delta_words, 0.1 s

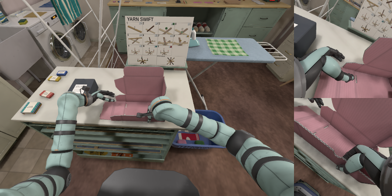R 6 541 294, -21 96 -21, 0 21 98, 0, tips 13 28 104, 16 39 102, 4 39 101. L -190 501 407, 90 42 6, 24 -38 -89, 55, tips 13 -5 104, 18 -73 105, 4 -73 105. Base. Camera 553, 0 78 63, 100 0 0

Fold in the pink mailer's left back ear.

R right 1 down 10 near 1 tipnear 1t502518493i500496498m500500502 L right 14 down 1 near 2 tipaway 0 close 1t500500500i500500500m500500500 B500500500
